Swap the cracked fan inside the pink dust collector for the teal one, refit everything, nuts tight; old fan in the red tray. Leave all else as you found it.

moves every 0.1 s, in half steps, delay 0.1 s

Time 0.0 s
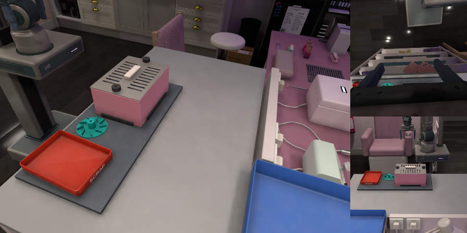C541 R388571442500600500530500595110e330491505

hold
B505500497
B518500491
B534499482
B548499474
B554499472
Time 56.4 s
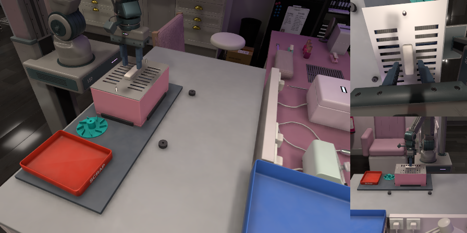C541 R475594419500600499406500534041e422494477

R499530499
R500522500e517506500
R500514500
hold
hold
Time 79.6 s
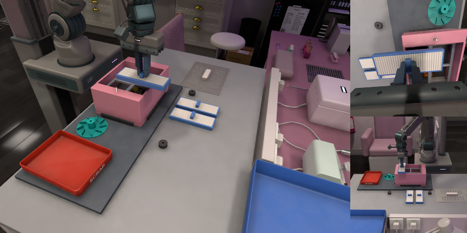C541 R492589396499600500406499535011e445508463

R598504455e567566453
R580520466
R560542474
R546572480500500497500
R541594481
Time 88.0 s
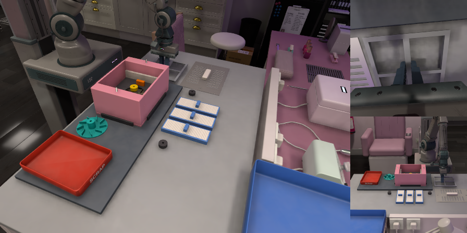C541 R499631477500600500406500534011e446504492

hold
R500502500
hold
R500502500500500500517
hold
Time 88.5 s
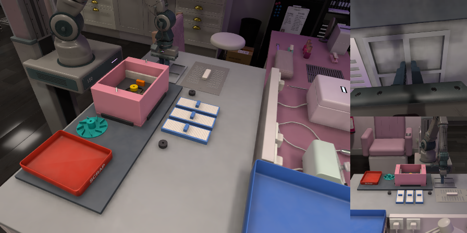C541 R499633477500600500406500534014e447505492

hold
hold
hold
hold
R501478499500504500497
R498452493500512500500
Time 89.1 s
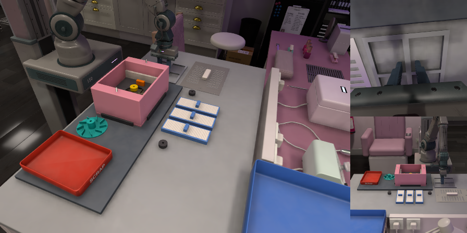C541 R499633477500600500406500534028e447505492

R490426476500528500500
R481414457500542500500
R476408444500550500500
R472408440500554500500
R472410437499554501500
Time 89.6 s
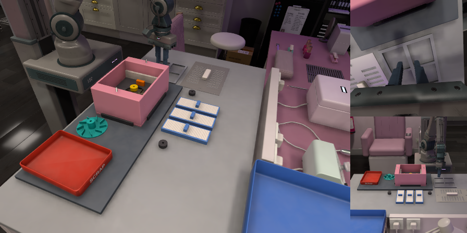C541 R496614470501600500419500559025e433497491

R472414434500552503500
R472430434501552501500
R470450430500552500500
R463474417499552501500
R460492406499552501500
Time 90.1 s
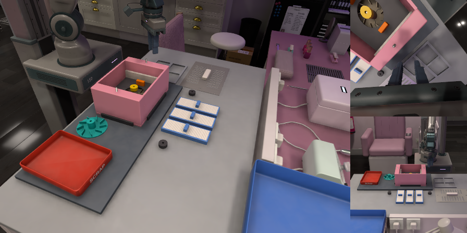C541 R488595452500600501455500590025e420493487

R460504409500554500500
R466512420500554500500e524506492
R476534447500552500500
R488554475499552501500
R497560492499552501500
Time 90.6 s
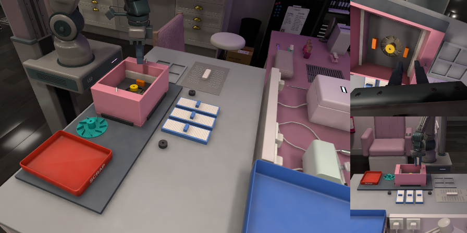C541 R479598431500600501507499600025e426495483

R500550497499548501500
R500530500500530500500
R500510500499512499500
R499500501
hold
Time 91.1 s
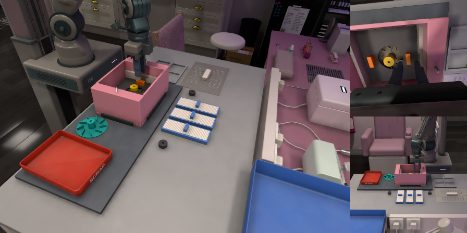C541 R479607430500600500535500594025e431497483

R500504500
R501518499
R501534499
R503542500
R501540499
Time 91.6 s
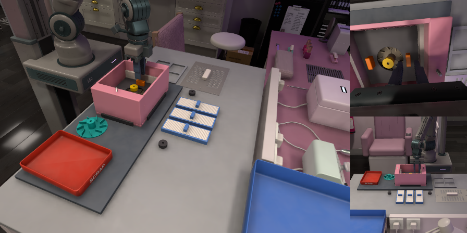C541 R479611430500600500534500594025e434498483

R500534500
R500526500
hold
R500504500
hold
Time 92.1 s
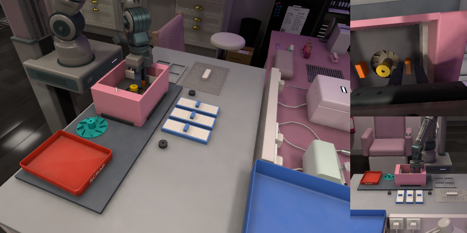C541 R479618430500600500534500594025e439500481

R500500500500500500475
hold
hold
hold
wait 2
R500476500
